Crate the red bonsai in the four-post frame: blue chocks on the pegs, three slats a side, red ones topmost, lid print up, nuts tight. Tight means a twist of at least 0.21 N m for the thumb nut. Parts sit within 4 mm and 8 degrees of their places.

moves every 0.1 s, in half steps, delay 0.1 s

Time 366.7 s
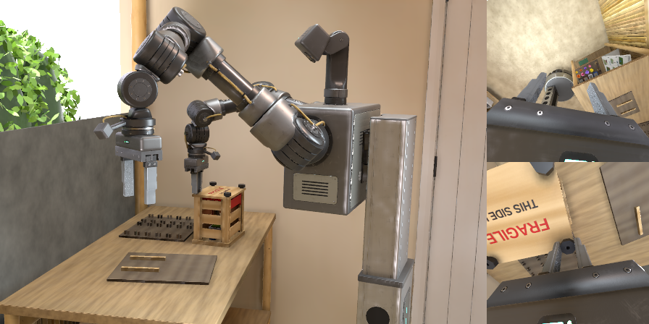C509 R460609754500600500458500409026e518522762 L450565524501600500438501578080e463480584

R500500500500566500500
R500500500500530500500
hold
hold
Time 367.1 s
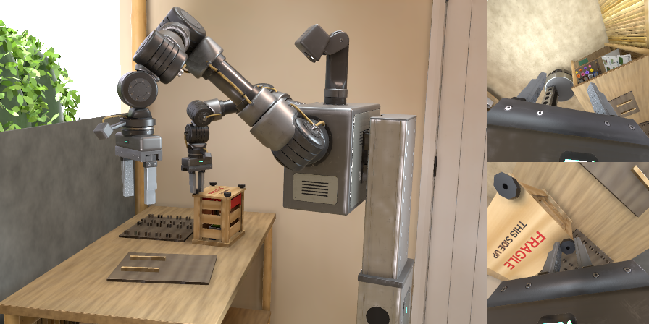C509 R460609754500600500427500431026e518524762 L450565524501600500438501578080e463480584

R500500500500546500500e501488497
R500500500500592500500e501488497
R500500500500616500500e502494499
R501500502500618500500e503498501
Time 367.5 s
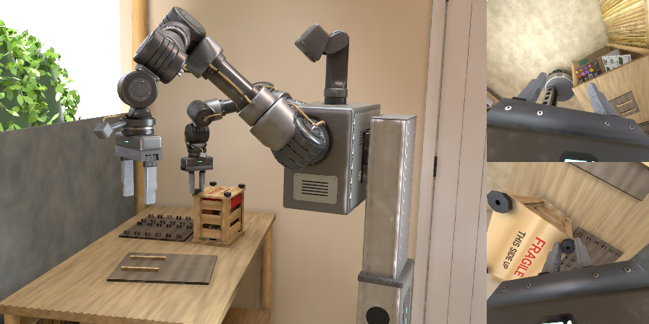C509 R460609754500600500406500465026e518522762 L450565524501600500438500578080e463480584

R501500502500616500500
R501498502500616500500e501502502
R501498502500618500500e503498501
R502498499500618500500e502492499
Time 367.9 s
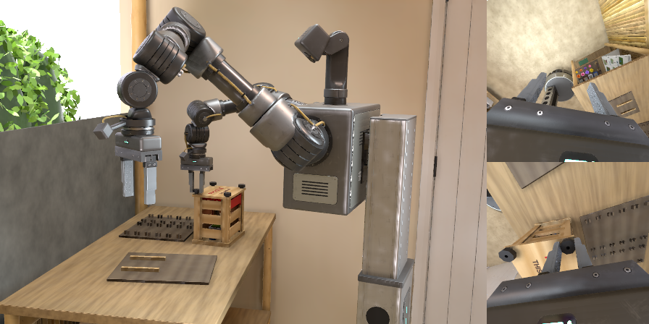C509 R459610754500600500406500535026e518523762 L450565524501600500438501578080e463480584

R502498499500618500500e503496501
R502498499500618500500e501502502
R503498501500618500500e500498500
R503498501500618500500
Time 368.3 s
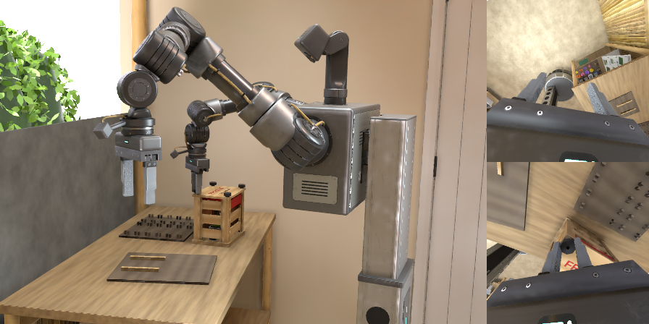C509 R459610754500600500472500596026e518522762 L450565524501600500438501578080e463480584

R503498501500618500500e500498500
R502498499500604500512
R502498499500524500500
R502498499500442500500e500482494
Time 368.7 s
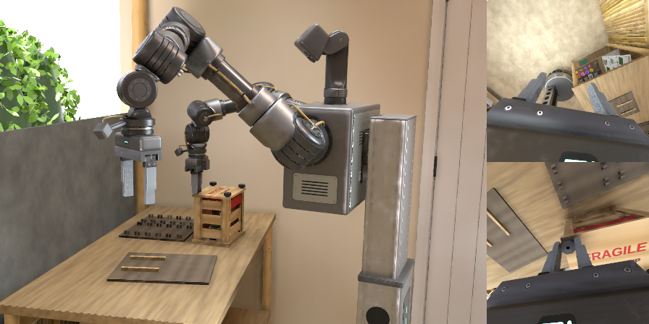C509 R460610754500600500543500590031e518523762 L450565524501600500438501578080e463480584

R500500500500394500500
R500500500500382500500
R500500500500380500500
R500498500500380500500
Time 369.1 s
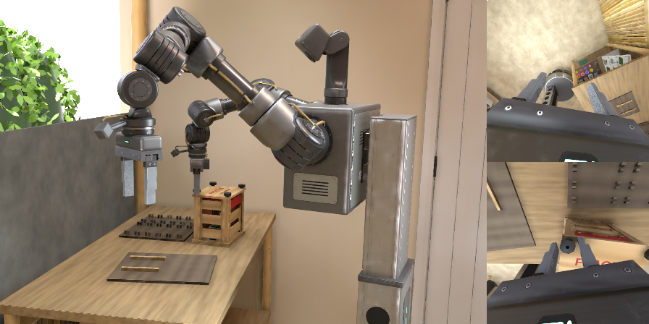C509 R460610754500600500474500596038e518518760 L450565524501600500438500578080e463480584

R500500500500382500500e499500498
R502500499500382500500
R502500499500382500500e501504502
R500498500501382502500
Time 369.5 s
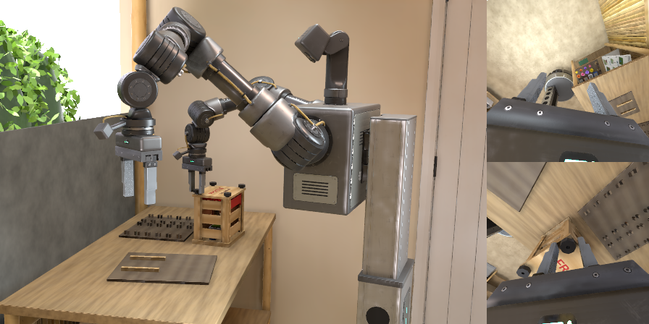C509 R460609754500600499411500546038e518517760 L450565524501600500438501578080e463480584

R500500500501382502500e501502502
R500500500500380500500e501504502
R500500500500382500500e498506501
R500500500500382500500
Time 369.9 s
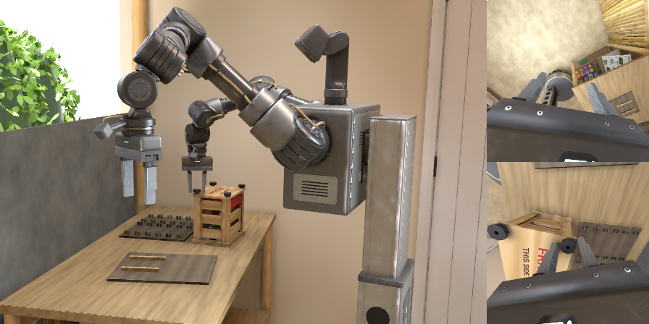C509 R460609754500600499406500465038e518518760 L450565524501600500438500578080e463480584

R500500500500382500500e499500498
R500498500500382500500
R501500502500382500500e501502502
R500500500500380500500e501502502
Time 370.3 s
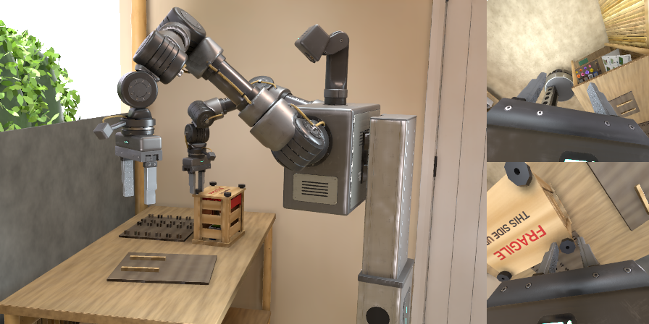C509 R460609754501600500462500407038e517517759 L450565524501600500438501578080e463480584

R503500501500382500500e501504504
R500500500500382500500e500502500
R500500500500382500500e501504502
R500500500500382500500
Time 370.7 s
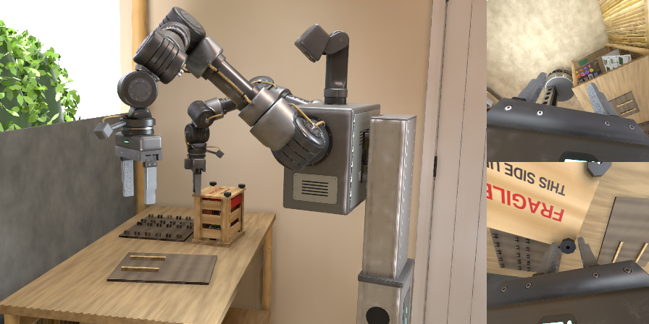C509 R460609754501600500543500410038e517518760 L450565524501600500438501578080e463480584

R501500502500382500500e503498501
R500500500500396500462
R500500500500474500500
R500498500500558500500
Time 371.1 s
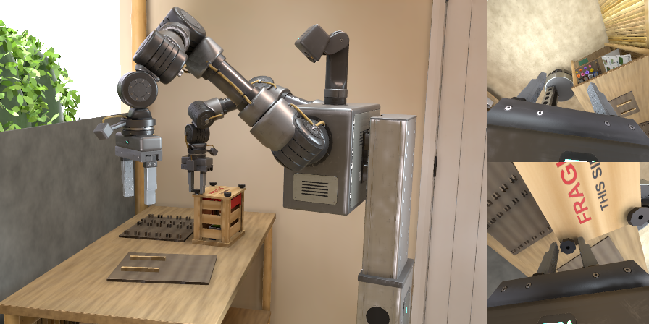C509 R460610754500600500592500462038e517517759 L450565524501600500438501578080e463480584

R502500499500608500500
R500500500500618500500
R500500500500618500500e504518509
R500500500500618500500e502510506
